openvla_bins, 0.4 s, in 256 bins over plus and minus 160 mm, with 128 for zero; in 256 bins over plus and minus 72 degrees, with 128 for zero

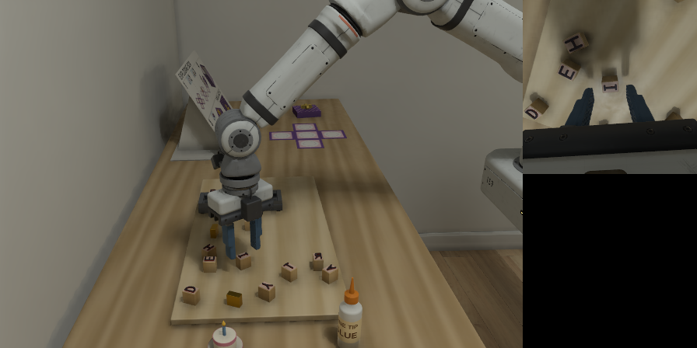R -34 136 896, 3 91 41, 82 -25 51, 44. Base. Camera 543, -2 -92 -40

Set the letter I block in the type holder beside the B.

128 134 131 128 129 128 102 128 128 128
